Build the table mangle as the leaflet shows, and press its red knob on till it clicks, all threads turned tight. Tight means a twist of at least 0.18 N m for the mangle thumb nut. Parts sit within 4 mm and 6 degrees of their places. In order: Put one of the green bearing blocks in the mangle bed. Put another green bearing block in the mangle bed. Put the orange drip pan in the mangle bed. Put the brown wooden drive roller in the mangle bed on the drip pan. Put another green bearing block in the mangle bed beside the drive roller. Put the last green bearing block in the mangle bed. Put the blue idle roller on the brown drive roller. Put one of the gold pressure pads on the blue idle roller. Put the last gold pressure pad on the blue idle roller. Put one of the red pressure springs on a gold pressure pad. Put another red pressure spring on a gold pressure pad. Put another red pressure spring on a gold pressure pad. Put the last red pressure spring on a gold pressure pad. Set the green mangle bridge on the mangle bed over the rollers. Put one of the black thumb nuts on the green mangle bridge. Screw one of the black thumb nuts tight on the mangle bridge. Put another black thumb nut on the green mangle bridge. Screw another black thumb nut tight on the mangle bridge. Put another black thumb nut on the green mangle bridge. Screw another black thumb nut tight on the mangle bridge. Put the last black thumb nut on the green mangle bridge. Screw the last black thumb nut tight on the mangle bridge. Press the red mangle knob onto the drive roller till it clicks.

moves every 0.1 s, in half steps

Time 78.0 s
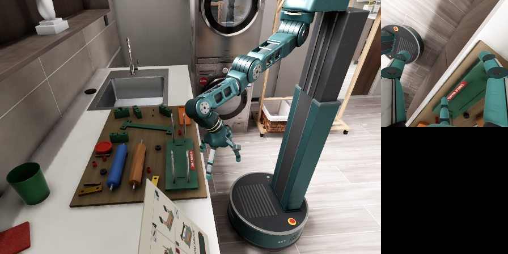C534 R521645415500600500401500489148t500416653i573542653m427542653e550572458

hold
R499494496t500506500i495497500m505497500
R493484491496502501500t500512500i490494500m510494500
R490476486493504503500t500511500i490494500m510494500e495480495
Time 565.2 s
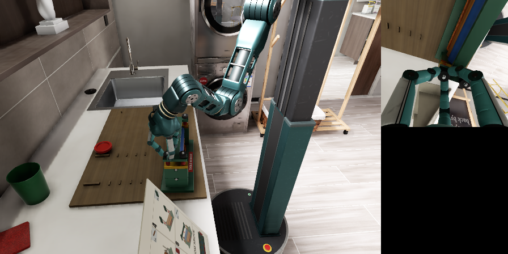C534 R478621399500600500599500484019t500482651i514508651m484510652e532596441

R500500496500546500500
R499498497500558500500
R497500501500556500500
R496500503500538500500t500526485i472485479m528484479
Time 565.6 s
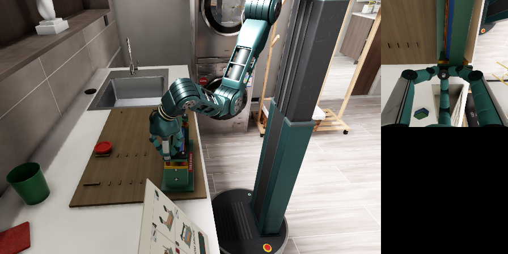C534 R478621398500600500587500451019t500480652i515509652m486508651e530593437

hold
Ri469482478m527484480
hold
Rt500518491i475486485m521488486
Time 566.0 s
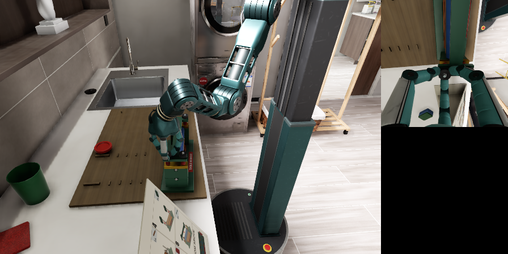C534 R478621398500600500585500448019t500482651i516509652m486508651e529592436

Rt500506497i491495496m508496496
Rt500499500i500500501m499500500
Rt500499500i501500500
Rt500499500i501501500m499500500
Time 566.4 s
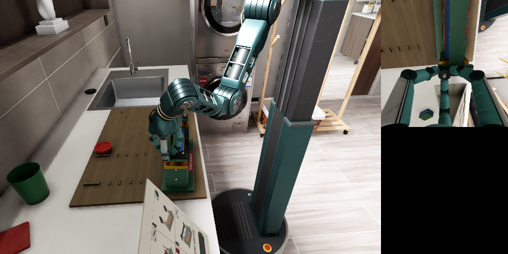C534 R478621399500600500585500447023t500479652i518510653m484510652e529592436

Rt500499499i502501499m499500499
Rt500498499
Ri502501500m500500499
R500496500
R501476498t500502500
R500458496498498499500
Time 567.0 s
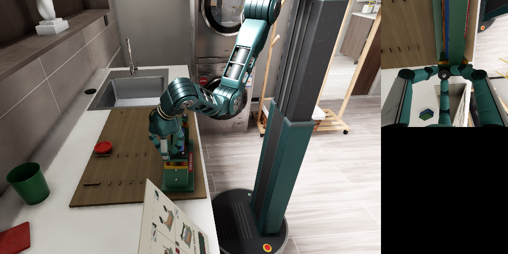C534 R478619399500600500585500447027t500477651i520511652m482510651e529592436

R499468497t500501500i501501500m499500500
R498488499t500498501m497502501
hold
R499500502t500498501m497502501
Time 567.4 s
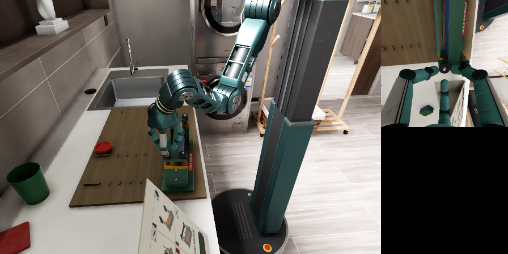C534 R478615398501600499585499448029t500477651i521512652m480511652e528590434

R497498501t500496501i503502500m496502501
R484488500501496503500t500490500i508505500m492505500
R465478501501492503500t500486500i512507500m488507500
R439474507501486503500t500483500i515508500m485509500
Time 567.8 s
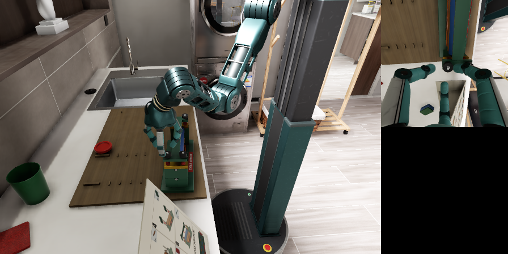C534 R474612398500600499587500450047t500467652i528516652m473516652e526589434

R414472514503482499500t500483500i515509500m484509500
R393474527505480498500t500486500i513508500m487508500
R379476540504478497500
R377478553504478497500
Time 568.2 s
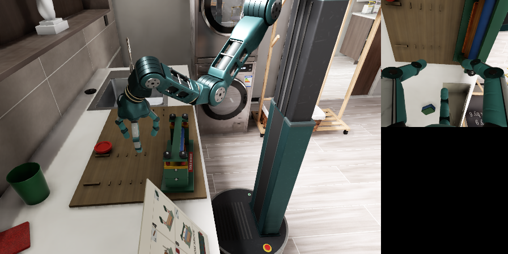C534 R453607404501600502593500463085t500449652i544525652m456525652e513580434

R378480563504478497500
R381482573501480498500
R385484583498482499500
R392486591497484501500
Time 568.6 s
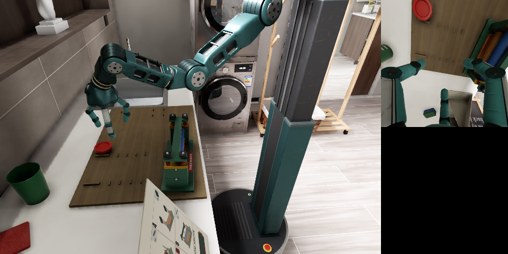C534 R428603419503600504597498478087t500448652i545526652m455526652e497568442

R400488598498486503500
R409490602498488503500
R418492601495490504500
R435498592495492504500
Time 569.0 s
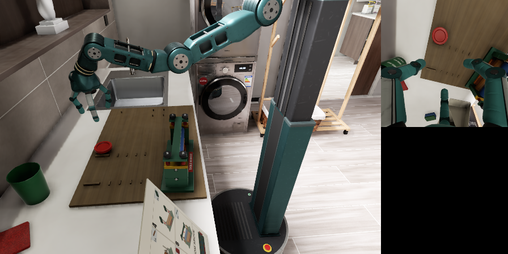C534 R408601440502600503599498487087t500448652i545526652m455526652e486558454

R449504579495494504500
R466510557
R480514537498498503500
R491512516
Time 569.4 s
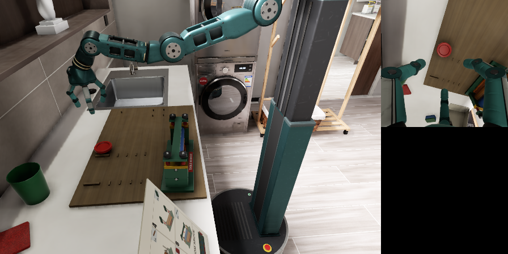C534 R400603453500600500600500490087t500448652i545526652m455526652e482552463

hold
hold
hold
hold
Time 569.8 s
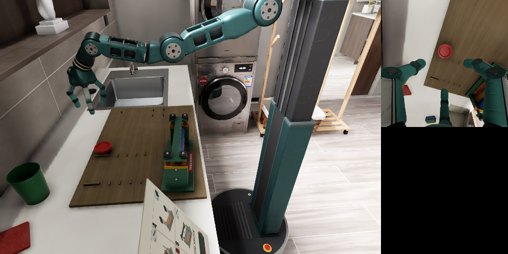C534 R400603453500600500600500490087t500448652i545526652m455526652e482553463

hold
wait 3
R500502500
R500512500e498508499
R500524500e498522499
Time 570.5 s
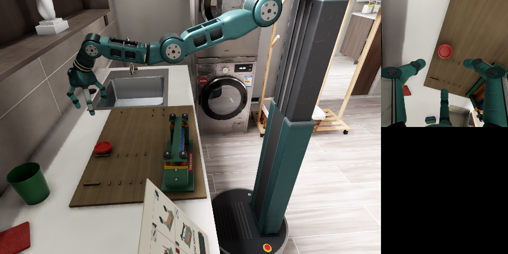C534 R400605453500600500600500490087t500448652i545526652m455526652e482553463

R500536500e500534500
R498546499e500538500
R500546500e500540500
R500540500e500538500
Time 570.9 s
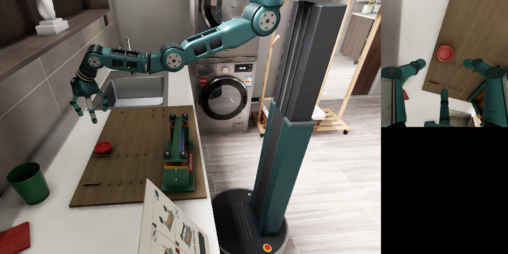C534 R400615453500600500600500490087t500448652i545526652m455526652e482561463

R500536500e500536500
R500534500e500536500
R500536500e500538500
R500538500e500538500
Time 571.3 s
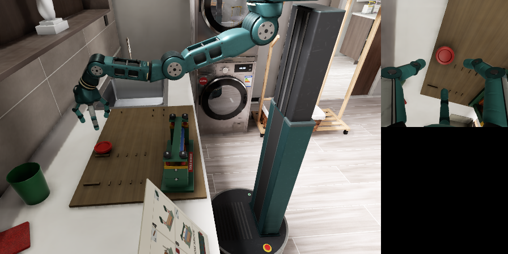C534 R400623453500600500600500490087t500448652i545526652m455526652e482569463

R500538500e500536500
R500536500e500536500
R500534500e500536500
R500536500e500538500
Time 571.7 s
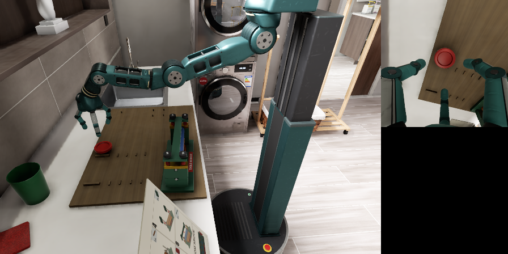C534 R400630453500600500600500490087t500448652i545526652m455526652e482577463

R499538502e500538500
R500538500e500538500
R500536500e500538500
R500536500e500538500
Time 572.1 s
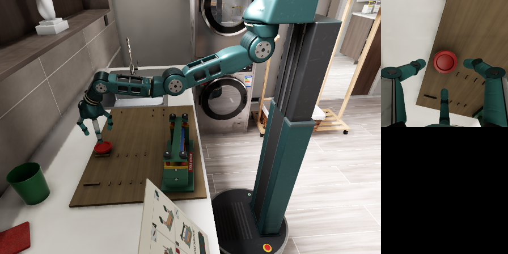C534 R399639453500600500600500490087t500448652i545526652m455526652e482585463

R500538500e500540500
R500534500e500540500
R500522500e498532499
R500508500
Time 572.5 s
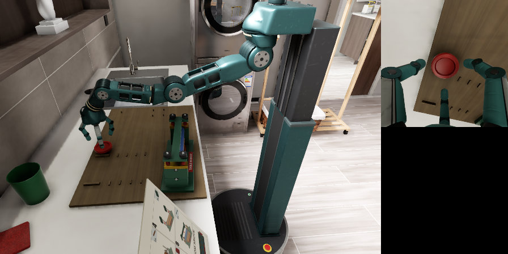C534 R399645453500600500600500490087t500448652i545526652m455526652e482593463

hold
hold
hold
hold
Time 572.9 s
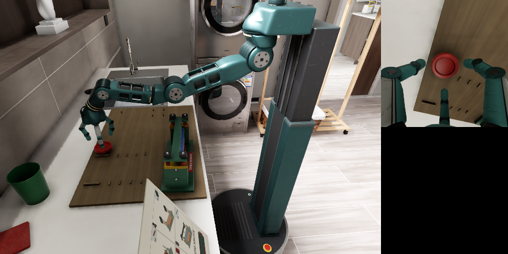C534 R400644453500600500600500490087t500448652i545526652m455526652e482593463

R500516500500502500500
R503532499
R503542499500502500500
R503542499500502500500
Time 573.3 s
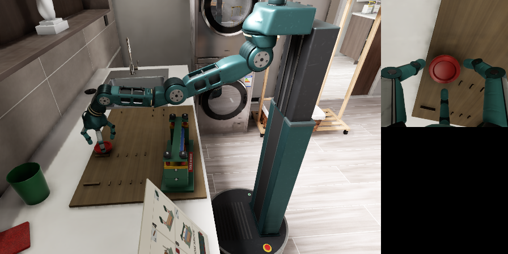C534 R400651453500600500599500489087t500448652i545526652m455526652e482595463

R500534500
R500524500
R500512500
hold
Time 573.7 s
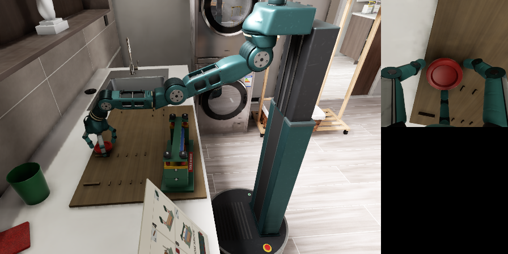C534 R400656453500600500599500488087t500448652i545526652m455526652e483595463

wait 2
Rt500505500i496497500m504497500
hold
Rt500505500i496497500m504497500
Rt500505500i496498500m504498500
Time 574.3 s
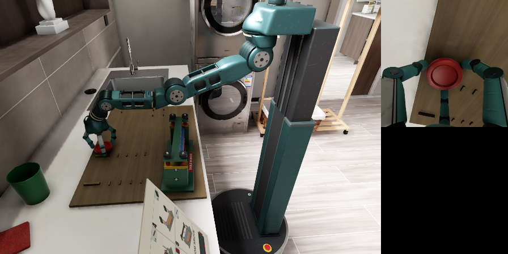C534 R400656453500600500599500488078t500453652i541524652m459524652e483595463

Rt500505500i496498500m504498500
Rt500505500i496498500m504498500
Rt500499500i496498500m501500500
Rt500511498i485491497m515491497
Rt500524493i470483489m530482489
Rt500535487i460477480m541476479
hold
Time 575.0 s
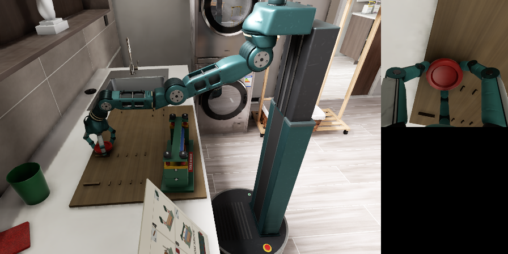C534 R400656453500600500599500488068t500458652i537521652m462522652e483595463

Rt500532488
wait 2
R500496500
R500488500e497480501
R500474500e497466501
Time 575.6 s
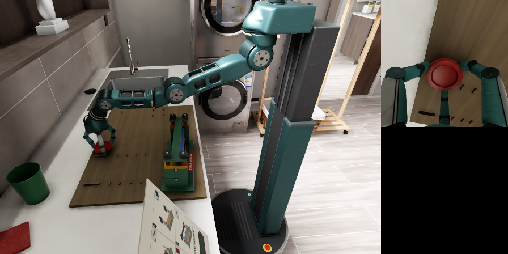C534 R400654453500600500599500488068t500458652i537521652m462522652e483594463

R500460500e497456501
R502452501e499454502
R500442500e499452502
R500438500e500454500
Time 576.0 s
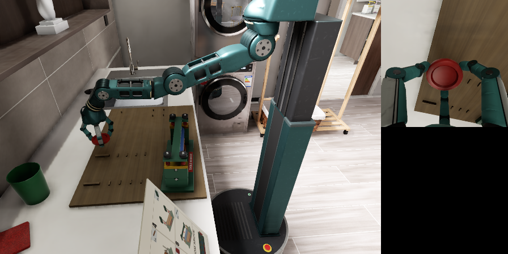C534 R400643453500600500599500488068t500458652i537521652m462522652e482584463

R500446500e500454500
R502454501e499452502
R500456500e499452502
R500454500e500452500
